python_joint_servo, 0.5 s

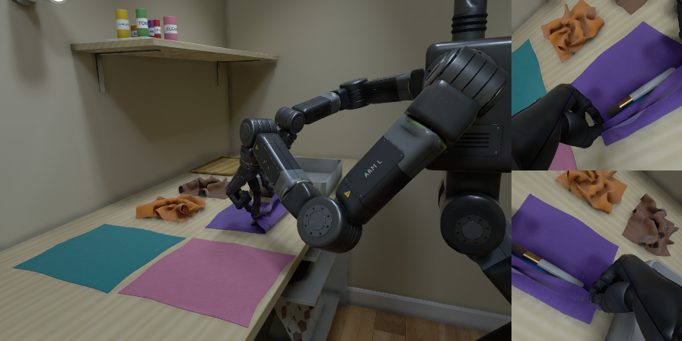R joints 85 35 -99 97 68 -65 68, 481 -102 853, -34 10 -94, 94 4 -34, 0, tips 13 43 124, 19 53 126, 3 51 126, -12 47 121, -28 49 109. L joints 38 13 -31 99 26 -105 38, 468 88 851, -34 -10 -93, -94 3 34, 0, tips 10 -41 122, 18 -51 124, 6 -45 63, -10 -43 56, -22 -42 51. Torso joints 295. Base. Camera 77 939 1191, 40 -89 -24, -91 -41 -2
right.servo_j([1.482, 0.614, -1.727, 1.698, 1.193, -1.132, 1.195])
right.gripper.move(0.000)
right.move_thumb(0.013, 0.043, 0.124)
right.move_index(0.019, 0.053, 0.126)
right.move_middle(0.003, 0.051, 0.126)
right.move_ring(-0.012, 0.047, 0.121)
right.move_little(-0.028, 0.049, 0.109)
left.servo_j([0.659, 0.222, -0.544, 1.736, 0.451, -1.832, 0.662])
left.gripper.move(0.000)
left.move_thumb(0.010, -0.041, 0.122)
left.move_index(0.018, -0.051, 0.124)
left.move_middle(0.006, -0.045, 0.063)
left.move_ring(-0.010, -0.043, 0.056)
left.move_little(-0.022, -0.042, 0.051)
torso.move(0.295)
base.move(0.000, 0.000, 0.000)

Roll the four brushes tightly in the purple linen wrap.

right.servo_j([1.479, 0.590, -1.718, 1.627, 1.217, -1.121, 1.143])
right.move_thumb(0.018, 0.066, 0.114)
right.move_index(0.019, 0.036, 0.120)
right.move_middle(0.004, 0.045, 0.122)
right.move_little(-0.028, 0.050, 0.109)
left.servo_j([0.717, 0.231, -0.571, 1.650, 0.486, -1.784, 0.658])
left.move_thumb(0.018, -0.065, 0.112)
left.move_index(0.021, -0.030, 0.113)
left.move_ring(-0.011, -0.043, 0.056)
left.move_little(-0.021, -0.041, 0.052)
